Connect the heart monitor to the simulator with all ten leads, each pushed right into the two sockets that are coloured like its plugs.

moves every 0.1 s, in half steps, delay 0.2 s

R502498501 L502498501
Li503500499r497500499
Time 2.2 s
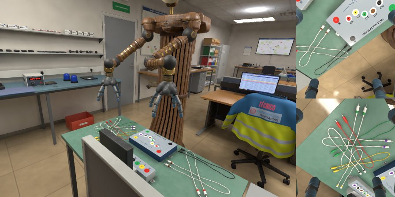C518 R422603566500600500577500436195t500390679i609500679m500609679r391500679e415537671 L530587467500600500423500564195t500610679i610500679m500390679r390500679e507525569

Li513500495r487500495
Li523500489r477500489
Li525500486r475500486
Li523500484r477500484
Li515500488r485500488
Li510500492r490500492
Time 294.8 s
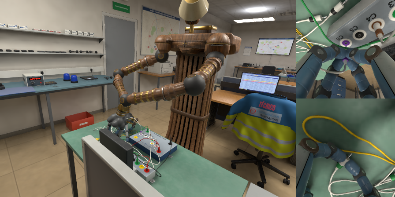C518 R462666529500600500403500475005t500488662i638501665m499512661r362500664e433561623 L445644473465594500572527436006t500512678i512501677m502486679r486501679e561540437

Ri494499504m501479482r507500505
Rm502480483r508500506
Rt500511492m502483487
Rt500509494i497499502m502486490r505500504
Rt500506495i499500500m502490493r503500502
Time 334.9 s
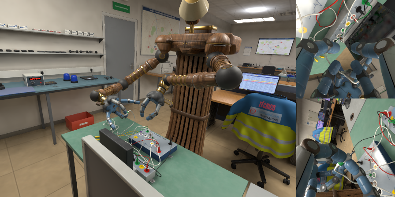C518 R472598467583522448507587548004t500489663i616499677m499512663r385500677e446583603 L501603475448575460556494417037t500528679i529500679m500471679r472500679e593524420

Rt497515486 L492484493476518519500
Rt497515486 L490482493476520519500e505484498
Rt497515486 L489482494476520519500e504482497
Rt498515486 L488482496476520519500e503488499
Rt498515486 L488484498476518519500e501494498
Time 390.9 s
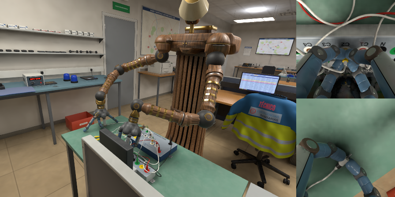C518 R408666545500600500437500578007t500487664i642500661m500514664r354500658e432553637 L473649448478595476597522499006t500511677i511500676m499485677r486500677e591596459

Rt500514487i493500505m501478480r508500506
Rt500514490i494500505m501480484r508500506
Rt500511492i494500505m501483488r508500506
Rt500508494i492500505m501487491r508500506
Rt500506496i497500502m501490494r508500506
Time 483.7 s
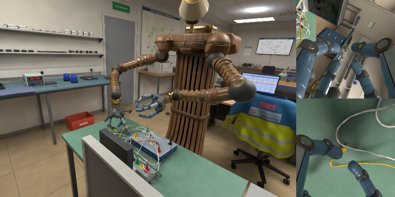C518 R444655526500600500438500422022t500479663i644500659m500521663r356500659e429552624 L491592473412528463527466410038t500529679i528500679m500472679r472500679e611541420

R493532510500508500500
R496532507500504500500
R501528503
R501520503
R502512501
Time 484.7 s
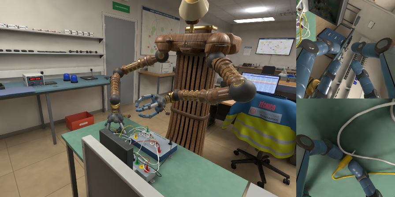C518 R442667527500600500433500425022t500479663i644500659m500521663r356500659e431558624 L491592473412528463527466410038t500529679i528500679m500472679r472500679e611541420

R508498498
hold
R503498499
Rt500505500i502500498m500495500r498500498
hold
Rt500505500m500495500
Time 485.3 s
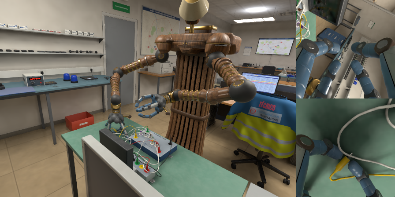C518 R443666527500600500433500425022t500479663i644500659m500521663r356500659e431558623 L491592473412528463527466410038t500529679i528500679m500472679r472500679e611541420

Rt500505500m500495500
Rt500505500m500495500
Rt500505500m500495500
Rt500504497i502500498m500494496r498500498
Rt500510492i499500501m500484488r501500501
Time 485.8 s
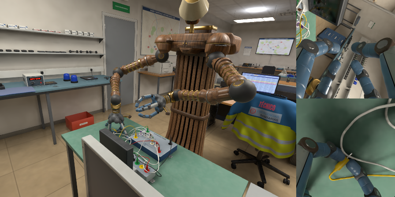C518 R443666526500600500433500425008t500486663i643500660m500514664r357500660e431558623 L491592473412528463527466410038t500529679i528500679m500472679r472500679e611541420

Rt500515487i495500504m500476480r505500504
R502500501t500516487i492500506m500475478r508500506
Ri490500507m500476479r509500507
Ri492500506r508500506
Ri492500506r508500506
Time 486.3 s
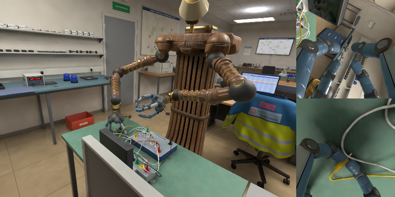C518 R443666526500600500433500425004t500489662i640500663m500513663r361500664e431558623 L491592473412528463527466410038t500529679i528500679m500472679r472500679e611541420

Ri492500506r508500506
hold
hold
hold
hold
R498502504
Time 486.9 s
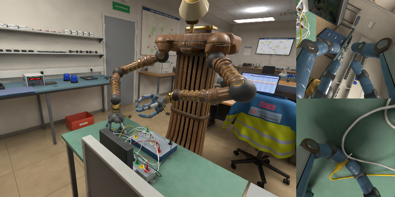C518 R443666527500600500433500425004t500489662i638500665m500513663r364500666e431558623 L491592473411528463527466410038t500529679i528500679m500472679r472500679e611541420

R493500510
R484498516
R479496523i492500506
R480486521500502500500
R489468512i492500505
R495448504500502500500i496500502e488470505
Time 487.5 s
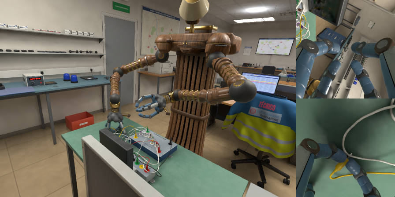C518 R440665530500600500433500425004t500489662i634500668m500513663r370500670e431556627 L491593473411528463527466410038t500529679i528500679m500472679r472500679e611541420

R500434500500506496500e486464504
R502430501501512489500i497500502
R502436501502520483500i494500503
R500444500504526480500
R498446499503530477500
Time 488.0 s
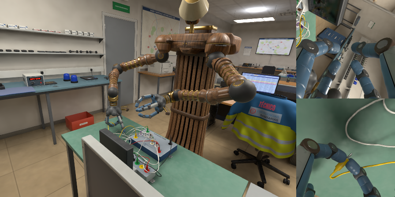C518 R439650531505600500428504430004t500489662i627500672m500513663r370500671e429549631 L491592473411528463527466410038t500529679i528500679m500472679r472500679e611541420

R498446499504528475500i496500502
R500446496503528477500i495500502e496490498
R504448488503528477500e497494494
R506450485503528477500e499502490
R508454477503528477500
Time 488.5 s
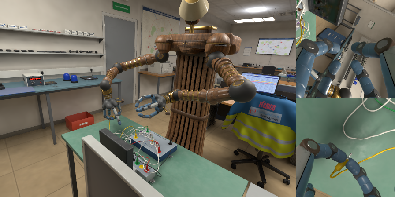C518 R439635530526597499415522452004t500489662i618500676m500513663r370500671e428547633 L491592473412528463527466410038t500529679i528500679m500472679r472500679e611541420

R509458471503528477500
R514462466503528477500
R516468463503528477500
R516472458503528479500
R517476457503528479500
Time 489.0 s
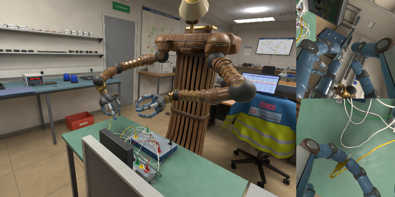C518 R442623522545589493412543477004t500489662i616500677m500513663r370500671e429550629 L491593473412528463527466410038t500529679i528500679m500472679r472500679e611541420

R517478457503528479500e503516474
R515478456503528479500e503516477
R517476457503528479500e505518478
R518478455502530476500e507522483
R518478455501530478500
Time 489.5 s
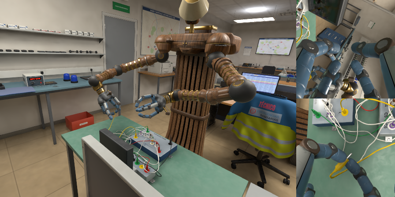C518 R446617509559578481420560502004t500489662i616500677m500513663r370500671e430554624 L491592473412528463527466410038t500529679i528500679m500472679r472500679e611541420

R517478457503528479500
R518478458503528479500
R518478458501528478500
R518478458501528478500
R517478457501530478500
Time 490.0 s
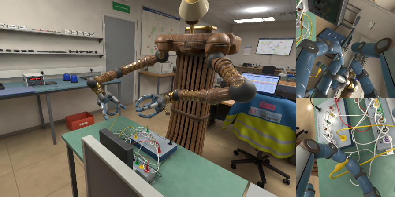C518 R451610497567566466438575523004t500489662i616500677m500513663r370500671e432560621 L491592473412528463527466410038t500529679i528500679m500472679r472500679e611541420

R518478455501530478500e512522495
R518478458503530479500
R521478457503528479500
R523478458501528478500
R526480460501530478500
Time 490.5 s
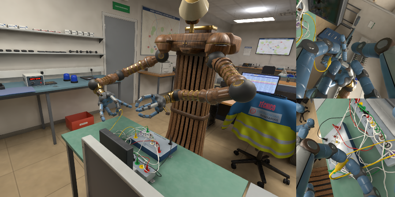C518 R455604484568553449464585539004t500489662i616500677m500513663r370500671e435566620 L491592473412528463527466410038t500529679i528500679m500472679r472500679e611541420

R530484462503530479500
R536486463503530479500e515524506
R539486466501530478500e516524509
R546488470501524482500e515522506
R557494470500516487500e510518494
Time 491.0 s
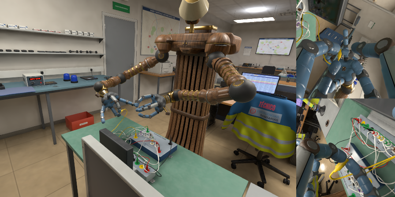C518 R462599472562541432495588548004t500489662i616500677m500513663r370500671e439573623 L491593473412528463527466410038t500529679i528500679m500472679r472500679e611541420

R549496477499510493500
R525498491
hold
R501498503
hold
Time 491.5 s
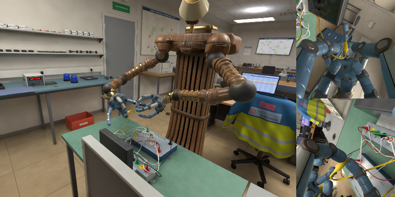C518 R472598466557536426507587548004t500489662i616500677m500513663r370500671e440575622 L491593473411528463527466410038t500529679i528500679m500472679r472500679e611541420

hold
hold
R501500503
hold
hold
hold
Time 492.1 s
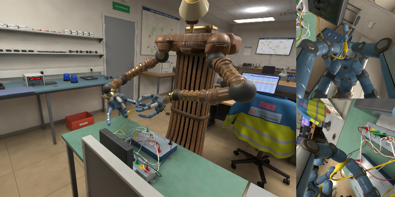C518 R472598466557536426507588548004t500489662i616500677m500513663r370500671e440575622 L491592473411528463527466410038t500529679i528500679m500472679r472500679e611541420

L492498507499508506500
L480496512501518512500
L474496511501524514500
L470498509501528514500
L470504497501528514500
L470510484501524514500e526496498
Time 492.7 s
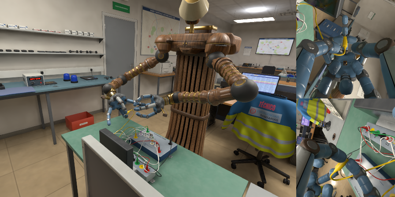C518 R472598466557536426507588548004t500489662i616500677m500513663r370500671e440575622 L486592476405520475518468407038t500529679i529500679m500472679r472500679e614539419

L472516476501516507500e513500500
L476518473t500497500i497500500m500503500r503500500e500498500
L480512478t500495500i495500500m500505500r505500500e493500501
L485508485i494500500m500505500r505500500e493502501
R504498502 Lt500495500i494500500m500506500r506500500e496500500
